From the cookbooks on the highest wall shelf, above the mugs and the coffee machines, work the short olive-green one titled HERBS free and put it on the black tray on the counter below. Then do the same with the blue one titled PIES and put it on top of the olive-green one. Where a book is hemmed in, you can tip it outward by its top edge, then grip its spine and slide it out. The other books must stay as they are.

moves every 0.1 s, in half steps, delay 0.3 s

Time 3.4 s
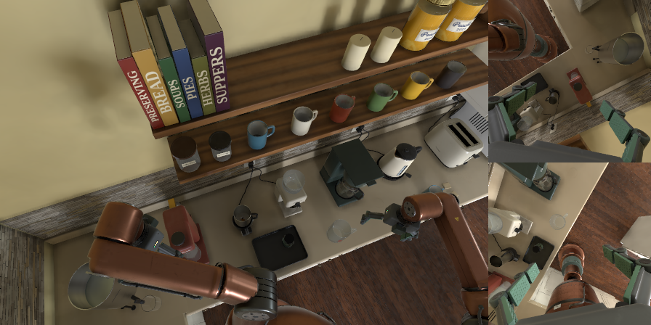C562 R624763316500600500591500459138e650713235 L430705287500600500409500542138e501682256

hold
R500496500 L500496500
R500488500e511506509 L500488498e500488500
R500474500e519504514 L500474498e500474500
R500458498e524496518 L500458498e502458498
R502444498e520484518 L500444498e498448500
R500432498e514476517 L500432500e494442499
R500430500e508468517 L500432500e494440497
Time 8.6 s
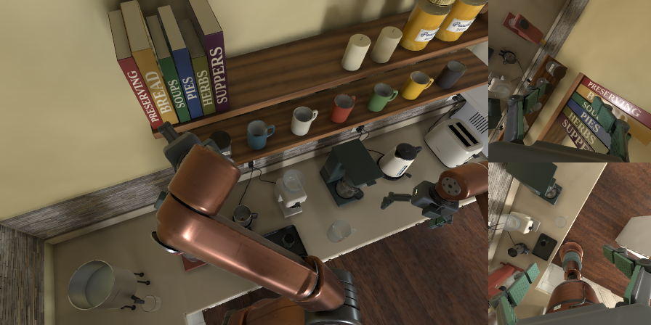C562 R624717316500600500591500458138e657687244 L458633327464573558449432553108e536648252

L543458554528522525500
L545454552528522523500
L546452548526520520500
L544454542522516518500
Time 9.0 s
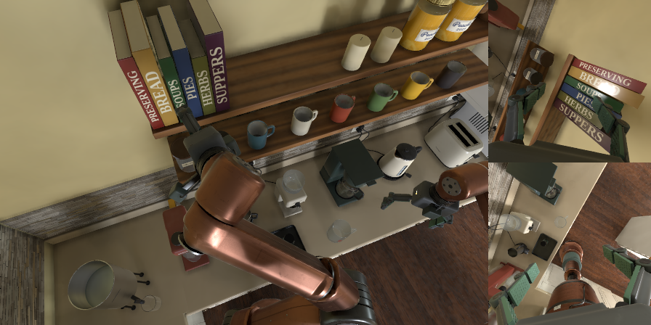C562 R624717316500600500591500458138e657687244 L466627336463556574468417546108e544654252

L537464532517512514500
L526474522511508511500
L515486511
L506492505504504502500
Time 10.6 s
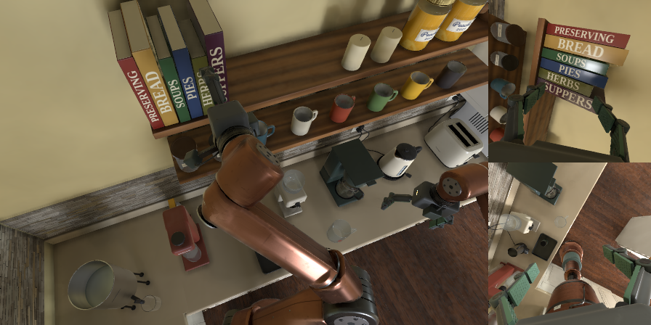C562 R624717316500600500591500458138e657687244 L476616353468538587487408536108e544655255

L476498564494500497500
L478500564496500498500
L485502555496500498500
L494506542
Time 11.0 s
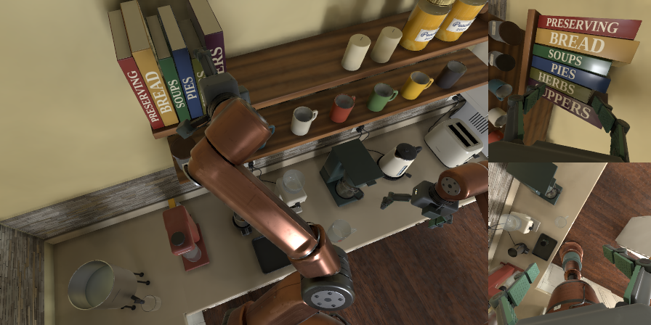C562 R624717316500600500591500459138e658687244 L472615365468544584485410542108e534651264

L504510522
L507514507
L508518497
L507520493504500502500
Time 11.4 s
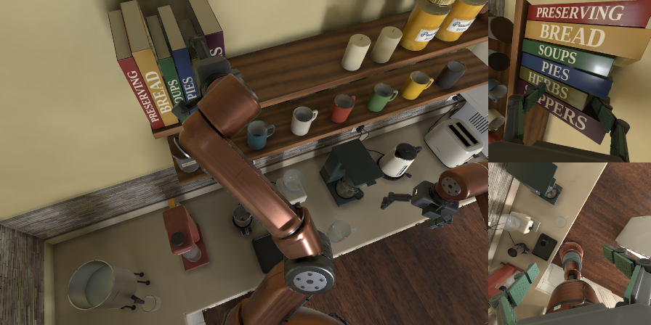C562 R624717316500600500591500458138e658687244 L469616374469547582484412544108e527650271

L509520485512502505500
L515518471523502510500
L520518454533500513500
L526518440541500516500
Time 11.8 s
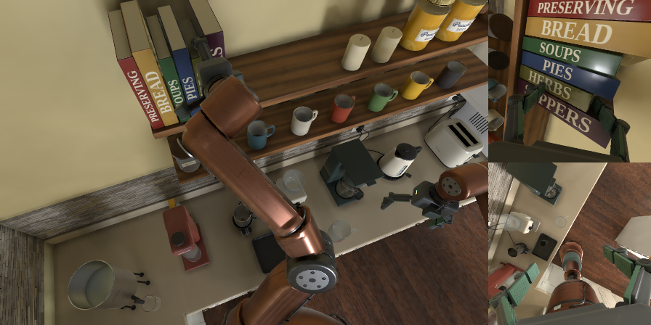C562 R624717316500600500591500458138e657687244 L469618375469547583483412544108e529652271

L526522436541498518500
L521526442536496521500e600568441
L515528451530492527500
L506528458521488532500
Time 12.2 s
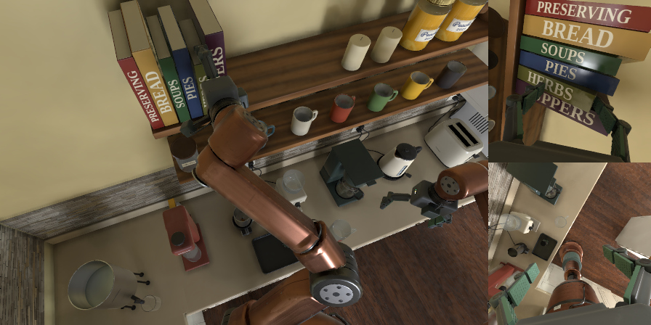C562 R624717316500600500591500459138e657687244 L471619370467529590490404527110e544658264

L500526462515484537500
L495522465508480541500
L492518473502478542500
L490514479496476540500e535560513
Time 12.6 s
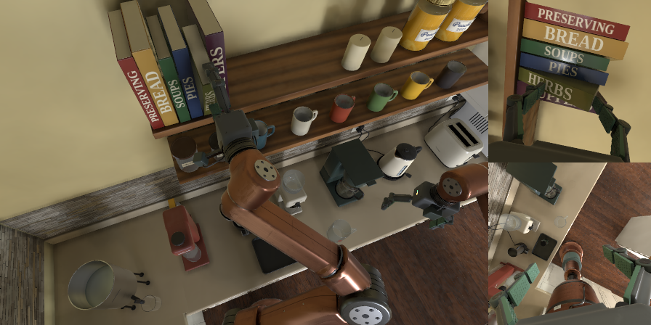C562 R624717316500600500591500458138e658687244 L475621361463505593503400506110e559669256

L487510487492476539500e525550514
L485506491488474539500
L486502495488476539500
L488500503495484538500
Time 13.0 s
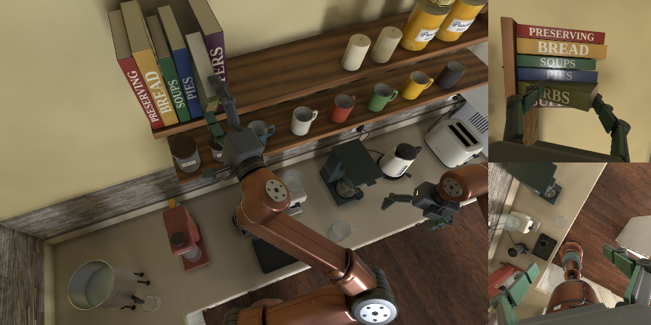C562 R624717316500600500591500458138e657687244 L475622355454491588524403502109e567681258

L489498507503492536492
L489496511511500535500
L491494509515506534484
L491494507517508532500
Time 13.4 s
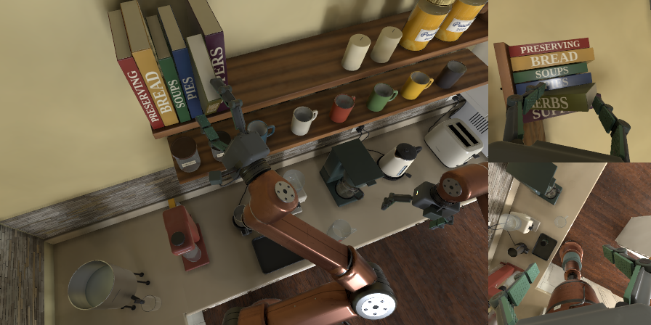C562 R624717316500600500591500458138e657687244 L474622352446484583540409509109e569688261

L491496507517508532485e472572604
L491496509515508530500e462574609
L491496509513506529486e454568604
L493498507509506529500e453560592
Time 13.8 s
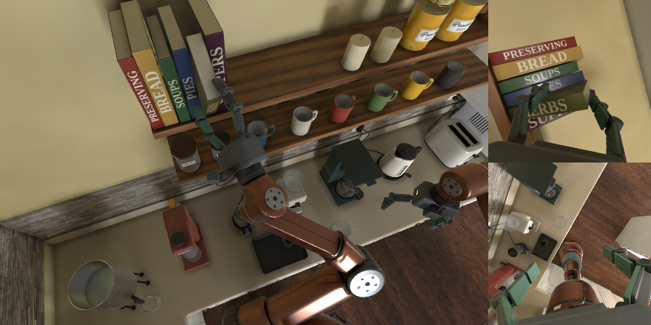C562 R624717316500600500591500458138e657687244 L473620353452467581558419501094e569698274

L497496506505500529488e462544567
L500496502497494530500
L502494498493488528488
L502492496491484527500
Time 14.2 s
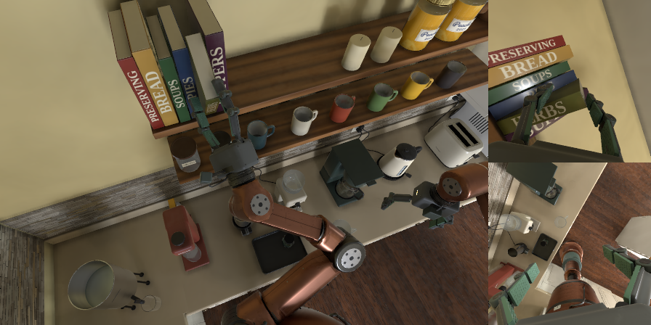C562 R624717316500600500591500458138e658687244 L473618354461454580569428492079e563709290

L504492496489484527486
L504492496489484527500
L504494498487484529487
L504496498485486527500
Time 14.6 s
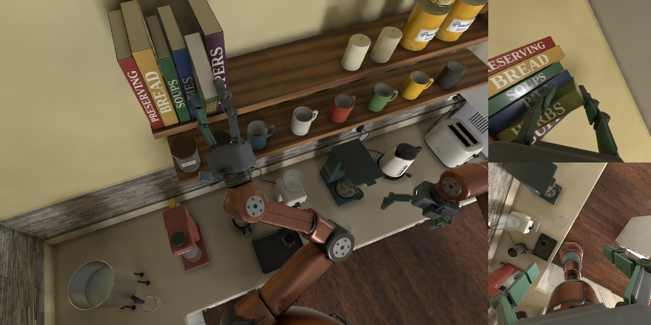C562 R624717316500600500591500459138e657687244 L474617353467448579580441495062e559713296

L504500498483486529490
L506504501483486529500
L504506502483482533490e484508517
L501510508483480537490
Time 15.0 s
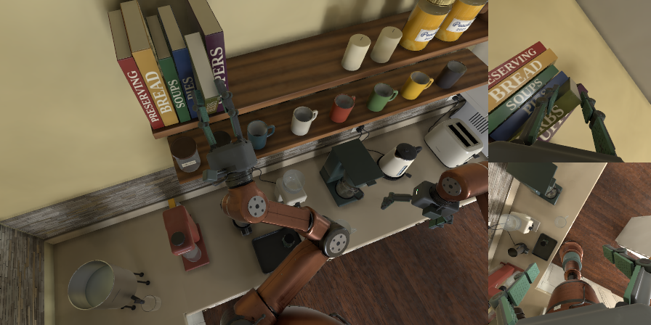C562 R624717316500600500591500458138e657687244 L475615353468448579588453505049e557715299

L499512512482476539490
L497516516482476541490
L494514518481476536490
L492512519477478534490
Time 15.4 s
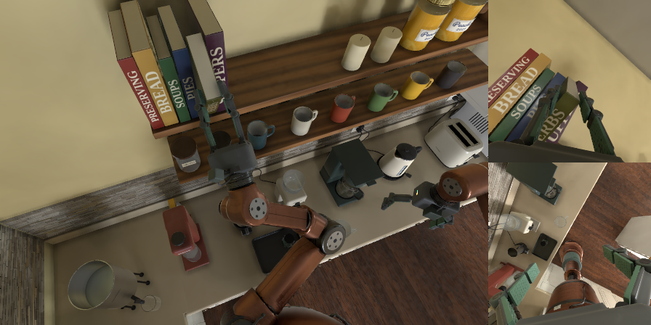C562 R624717316500600500591500458138e657687244 L476615352469449580594470516043e554716302

L487504527470484521490
L482492541463490507490
L479484552456496494490
L478482560455500486490
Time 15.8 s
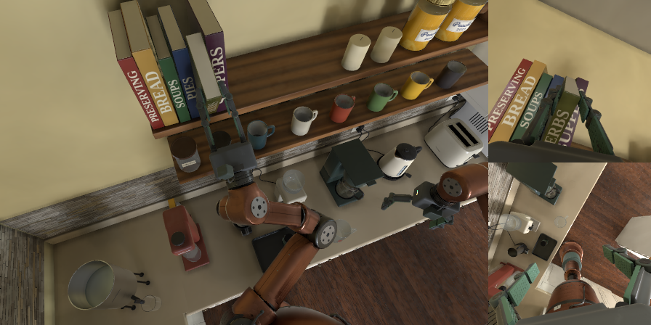C562 R624717316500600500591500458138e658687244 L476615353470449581595492530038e549720307

L479482556457500484490
L482482545461500484500
L487480531463500487500
L495478514463502487500
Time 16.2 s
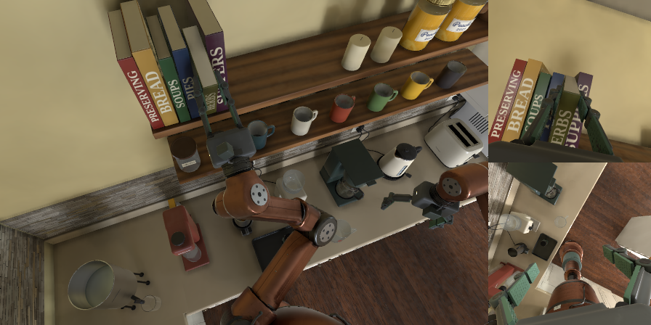C562 R624717316500600500591500458138e658687244 L474613358467463587594500535035e547708306

L500478500463502487500
L503478490465502487500
L501482488473500489500e479428464
L501492490481500492500
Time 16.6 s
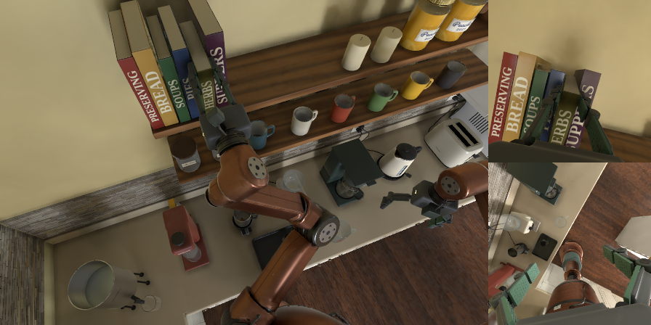C562 R624717317500600500591500459138e657687244 L471611367465489593594500535035e544692302

L501498490492500497500
L503506488500500500500
L505510486504500502500
L505512486506500503500
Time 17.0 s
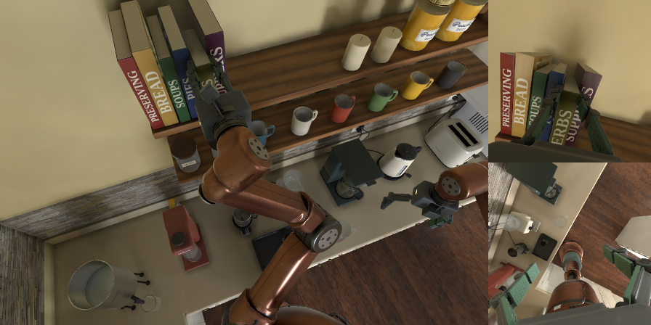C562 R624717316500600500591500458138e657687244 L471608366465508593594500535036e540679296

L503512490
hold
hold
hold
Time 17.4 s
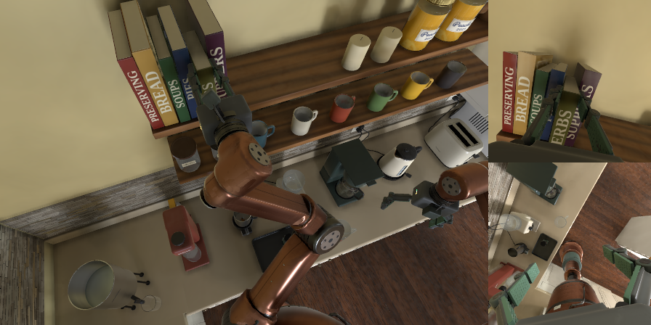C562 R624717316500600500591500458138e657687244 L472610364465505594594500535035e542682296

hold
L498498502500500500500
hold
hold
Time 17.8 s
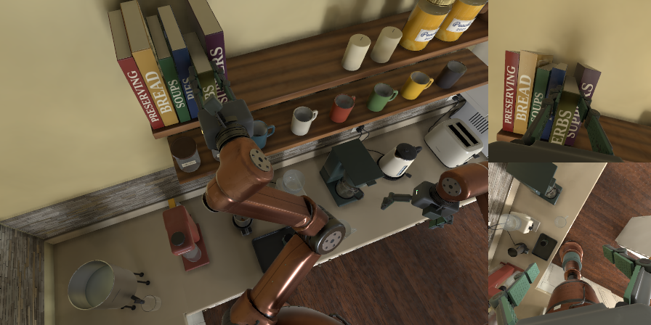C562 R624717316500600500591500459138e657687244 L472610363465504594594500535035e543683296

hold
L498500500500500500528
hold
hold
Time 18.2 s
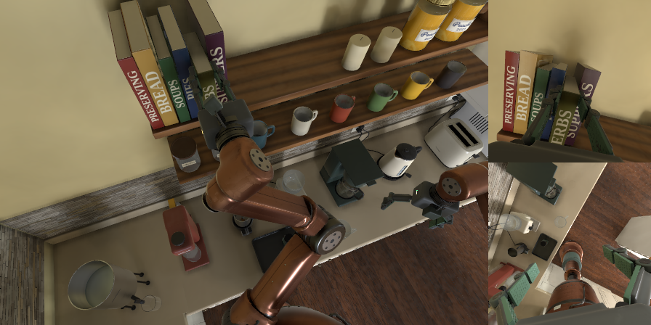C562 R624717316500600500591500458138e657687244 L472610363465504594594500535035e543683296

L500500500
hold
hold
L500500498
